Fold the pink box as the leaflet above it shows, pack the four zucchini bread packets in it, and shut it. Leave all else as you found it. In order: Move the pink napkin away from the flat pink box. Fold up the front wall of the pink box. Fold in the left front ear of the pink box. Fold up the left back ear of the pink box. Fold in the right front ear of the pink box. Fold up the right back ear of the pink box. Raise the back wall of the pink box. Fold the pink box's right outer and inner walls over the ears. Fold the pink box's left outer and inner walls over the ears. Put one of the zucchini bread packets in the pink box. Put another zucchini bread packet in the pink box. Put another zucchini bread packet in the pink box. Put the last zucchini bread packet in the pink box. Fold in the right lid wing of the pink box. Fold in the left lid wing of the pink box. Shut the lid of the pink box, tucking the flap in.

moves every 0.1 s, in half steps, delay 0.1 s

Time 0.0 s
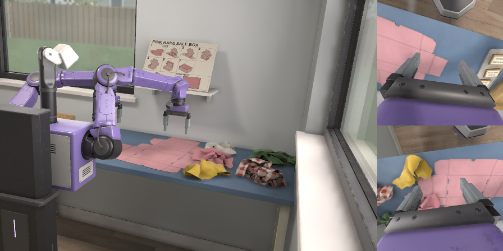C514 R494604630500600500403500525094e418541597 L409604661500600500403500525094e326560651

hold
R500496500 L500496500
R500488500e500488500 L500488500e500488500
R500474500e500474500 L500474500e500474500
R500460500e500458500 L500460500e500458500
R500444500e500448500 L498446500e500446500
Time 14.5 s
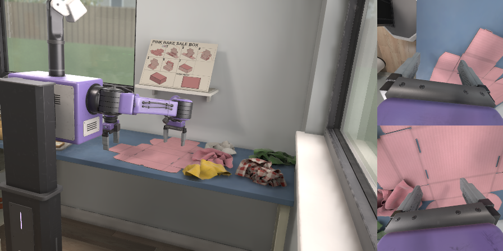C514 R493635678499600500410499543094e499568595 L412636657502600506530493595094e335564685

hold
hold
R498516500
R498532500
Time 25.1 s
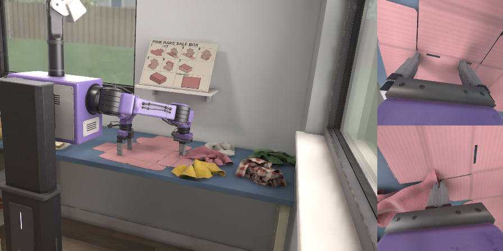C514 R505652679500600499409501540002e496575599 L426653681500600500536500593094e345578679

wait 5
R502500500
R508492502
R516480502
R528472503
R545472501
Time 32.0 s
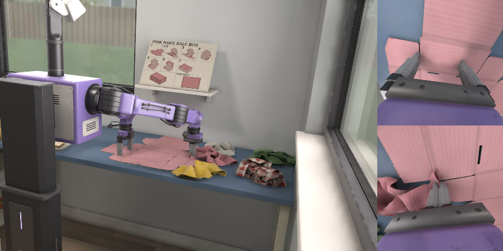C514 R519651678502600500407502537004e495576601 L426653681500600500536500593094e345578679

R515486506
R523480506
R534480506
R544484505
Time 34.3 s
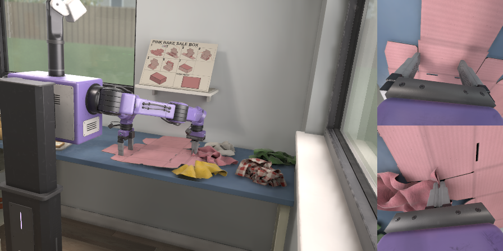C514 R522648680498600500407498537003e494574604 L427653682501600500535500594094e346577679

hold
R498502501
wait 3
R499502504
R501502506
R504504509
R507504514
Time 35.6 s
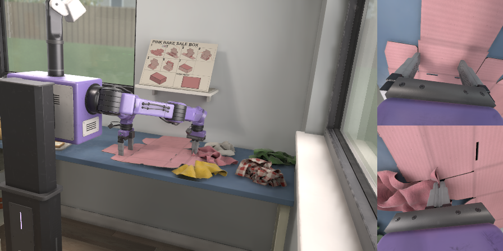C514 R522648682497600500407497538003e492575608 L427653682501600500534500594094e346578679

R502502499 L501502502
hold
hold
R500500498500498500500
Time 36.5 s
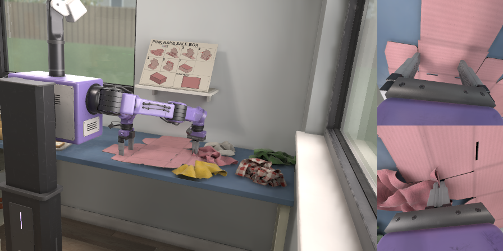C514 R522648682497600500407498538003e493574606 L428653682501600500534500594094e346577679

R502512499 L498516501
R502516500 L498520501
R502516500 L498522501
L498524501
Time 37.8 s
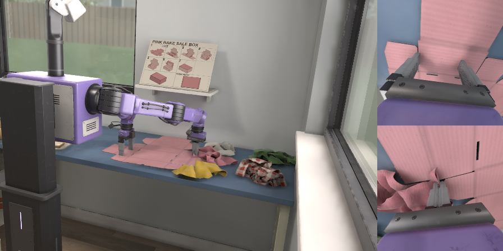C514 R522650683497600500407498538003e491575609 L428653682501600500533500594094e347577679

R509504521
R509504521
R511502521
R511502521
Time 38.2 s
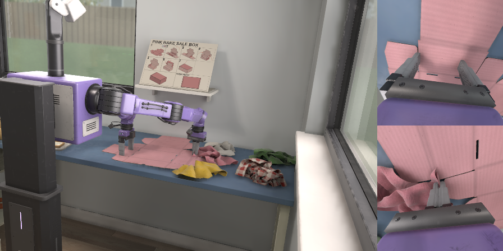C514 R523650685497600500407497538003e488576613 L428653682501600500531500595094e347577678

R513502522
R513502522
R514500520
R516500520
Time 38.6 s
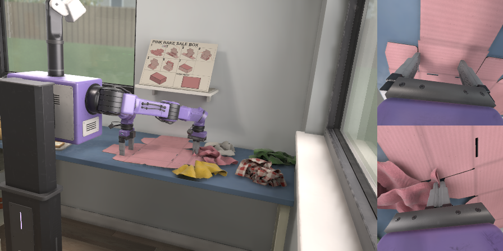C514 R523650688496600500407497538003e484576618 L428653682502600500531500595094e347577678

R516500520
R515500516
hold
hold
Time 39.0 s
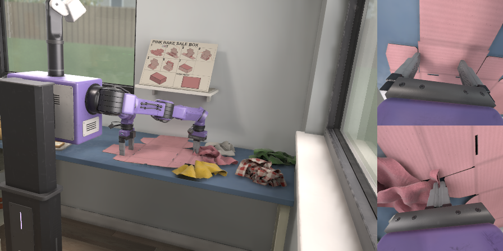C514 R524650689496600500408496538003e477577625 L429653682502600499531500595094e347577678

hold
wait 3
R509500506
R506502508
R504502509
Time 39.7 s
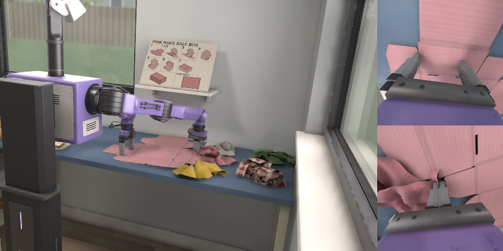C514 R524650690496600500407497538003e477577625 L429653682502600500532500595094e347577678

R502502511
R497500512
R495500513
R493500513
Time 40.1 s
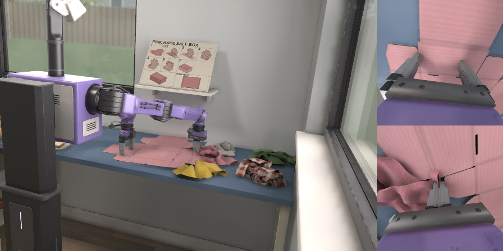C514 R524650690497600499407498538003e478577624 L429653682502600500532500595094e347577678

R492502515
hold
hold
R495502511
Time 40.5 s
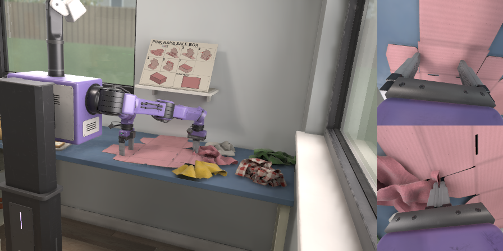C514 R523650690498600499407498537003e479576624 L428653682501600500531500595094e347577679

hold
hold
hold
hold
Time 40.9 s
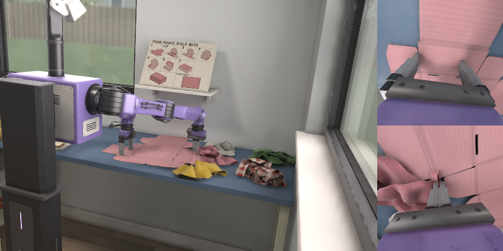C514 R523650690498600499407498537003e479576623 L428653682501600500531500595094e347577679

R496502509
R496502507502500500514
hold
R499502506501498502524
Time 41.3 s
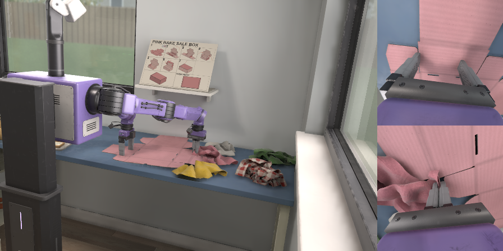C514 R523650691498600500407498537017e481576622 L428653682501600500532500595094e347577679

hold
hold
R502498500500500500500 L498524501
R502490500
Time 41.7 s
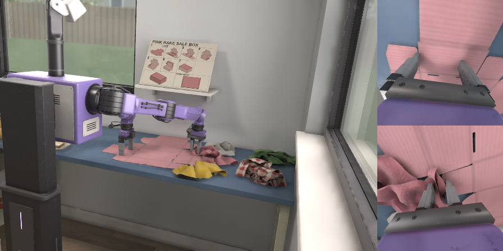C514 R523650690497600500407497537030e481576622 L428653682501600500533500595094e346577679

R502472500
R504456501502500500512
R510448500509496496500
R518448500516492492530e557478427 L498524501
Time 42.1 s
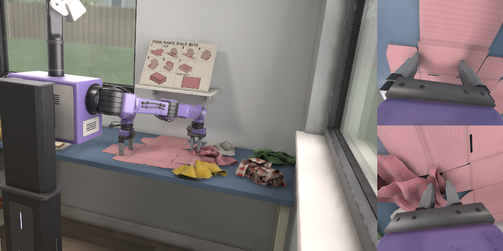C514 R523644690498600501407498537042e486573617 L428653682501600500533500594094e347577678

R530454497528486488500e565486409
R536460494534482486510
R536466494535482484500
R530474495530484487500
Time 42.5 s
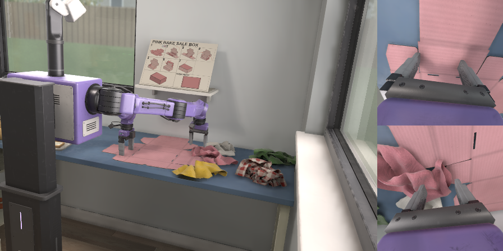C514 R528637689505598517404500529070e495571603 L428653682501600500533500594094e347577678

R519484498521488491500
R512494501
hold
hold
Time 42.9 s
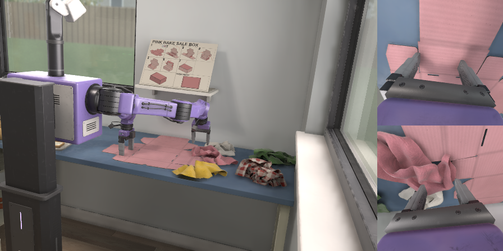C514 R530635688508596526403501524070e498570596 L428653682501600500533500594094e347577678

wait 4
R503506503
R505506505
hold
R503506505
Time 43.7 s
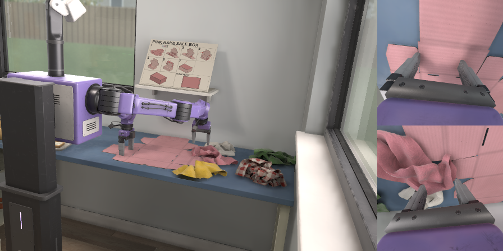C514 R531635688508596526403501524070e498570597 L428653682501600500533500594094e347577678

hold
hold
R504516501
R509528498498502501500
R516548494498504501500
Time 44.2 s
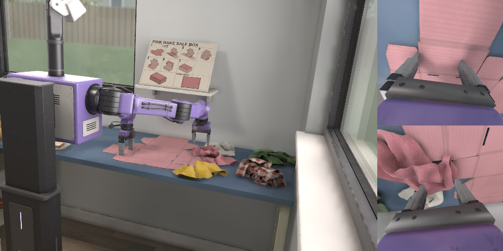C514 R531636688508596526403501524070e498571597 L428653682501600500533500594094e347577678

R518562492497506503500
R518566492
R514562493
R509552498
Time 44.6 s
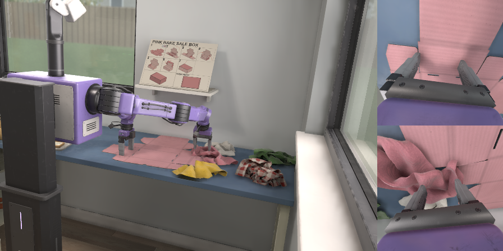C514 R533645687507597525404500527070e496574599 L428653682501600500533500594094e347577679

R504544501
R501540502
R501536502
R501528502 L491524502
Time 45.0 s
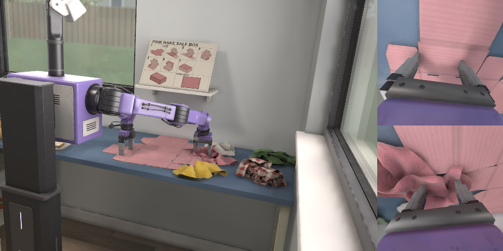C514 R533651686507597525404500527070e495576600 L428653682501600500533500594094e347577678

R501520502 L487524503
L476524506
L465522508e466512512
R503514503 L458522510
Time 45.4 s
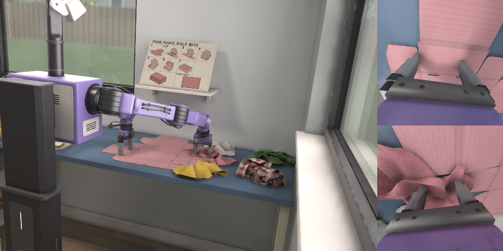C514 R533652686506597525404499527070e495576600 L426653682501600500533500594094e345577680

L454524511500504502500
L454524511
L454524511
L458524510
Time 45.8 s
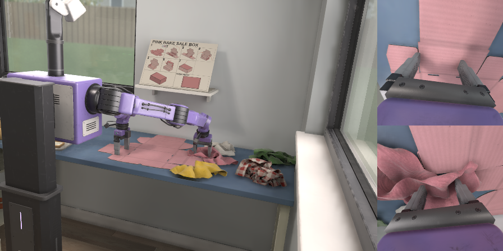C514 R533652686507597525404500527070e495576601 L421653683501600500534500594094e339577682

L465524510
hold
L482524506
hold
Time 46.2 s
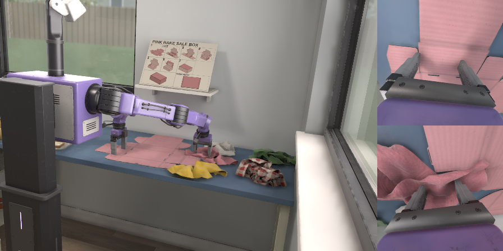C514 R533652687507597525404500527070e495576601 L417653684502600499534500594094e336576683

hold
hold
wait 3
R504496501e502504492
R501484502
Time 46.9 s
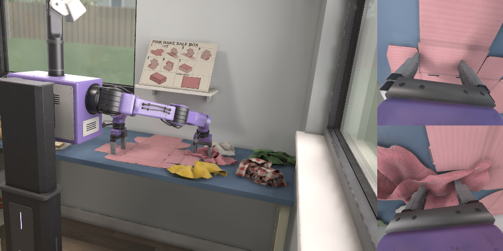C514 R533652687507597525404500527070e495576601 L417653684501600499534500594094e335576683

R497466503
R486452507
R465456508500502500500
R442472509500502500506
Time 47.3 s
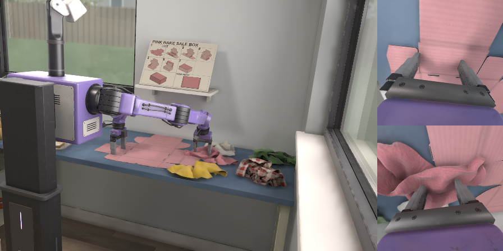C514 R532646687507597525404500527070e496574598 L417653684501600500535500594094e335576683

R423488512
R415498512
R415504512e505500489
R425510513
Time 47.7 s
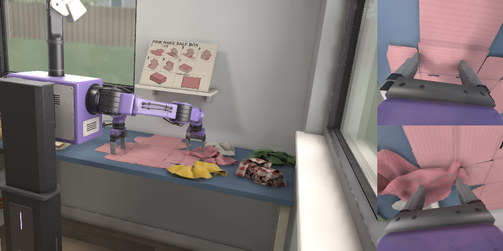C514 R520644688508596525404500528076e498572595 L417653684501600500535500594094e335576683

R444524509
R465536508
R484542506
R493540504
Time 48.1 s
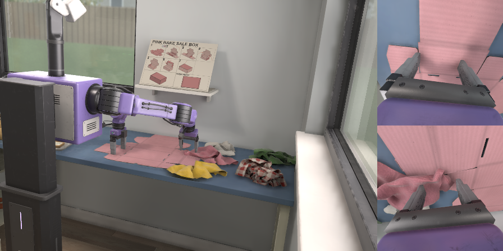C514 R513648689507597525404500528076e498574595 L417653684501600500535500594094e335576683

R499528504
hold
hold
R500504502498500500483
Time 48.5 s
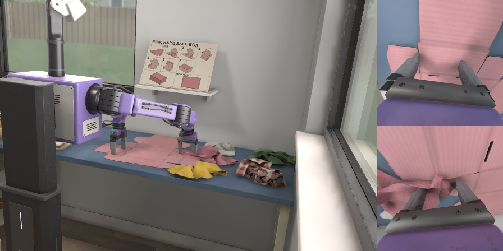C514 R513651689507597525404500528076e497575596 L417653684501600500535500594094e335576683

R500504502
hold
hold
R501504504500500500490
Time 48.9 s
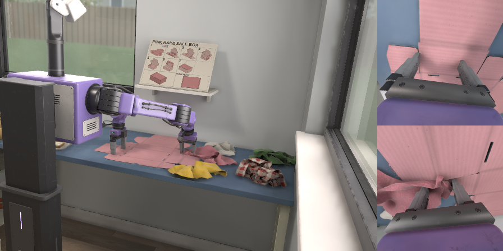C514 R513651689507597524404500528059e497575596 L417653684501600500535500594094e335576683

R501504504500500500490
R501502504500500500490
R499502504
R499502504500500500497
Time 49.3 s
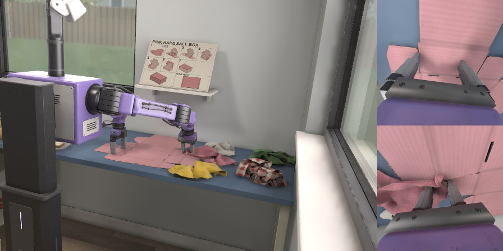C514 R513651689507597525404500528039e497575596 L417653684501600500535500594094e335576683

hold
hold
hold
R501504502500500502490
R501504502500500502490
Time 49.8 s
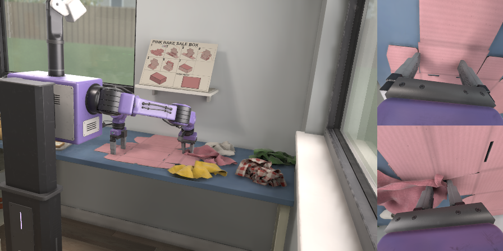C514 R513651689507597525404500528026e497575596 L417653684501600500535500594094e335576683

R501504502500500502490
hold
R500504502498500500500
hold
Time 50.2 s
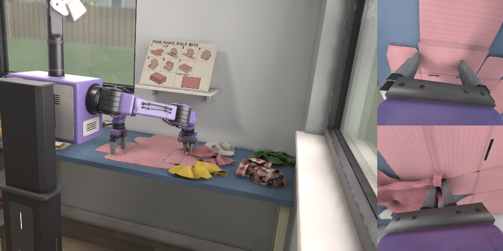C514 R513651689507597525404500528016e497575596 L417653684501600500535500594094e335576683

R499504504498500500492
R501502504500500500492
hold
hold
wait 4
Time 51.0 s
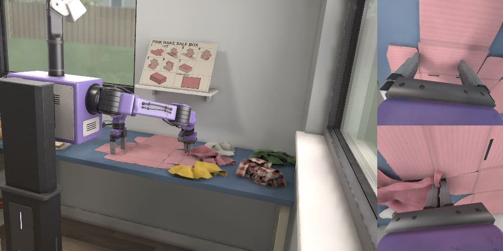C514 R513651689507597525404500528008e497575596 L417653684501600500535500594094e335576683

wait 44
L495522505
R501500506 L497522505
R502498509 L498522510
R504496515 L498522516
R505498520 L501522521
R506502524 L502524525
R507504520500500500495 L503526523
